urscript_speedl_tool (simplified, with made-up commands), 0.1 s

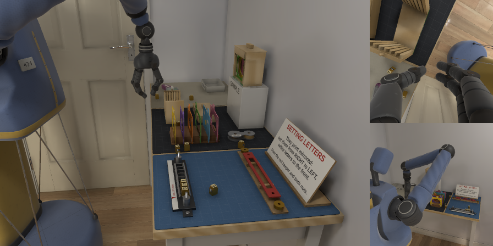R -163 384 1184, -1 100 1, -88 0 -47, 22, tips 0 -23 176, 15 21 178, -15 22 178. Base. Camera 481, 0 41 91, 100 0 0

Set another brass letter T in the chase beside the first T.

speedl(in_tool([-0.206, -0.162, 0.020, 0.00, 0.03, -0.33]), a=5)
rq_move(218)
set_thumb([0.000, 0.000, 0.000])
set_index([0.000, 0.000, 0.000])
set_middle([0.000, 0.000, 0.000])
set_base([0.000, 0.000, 0.00])
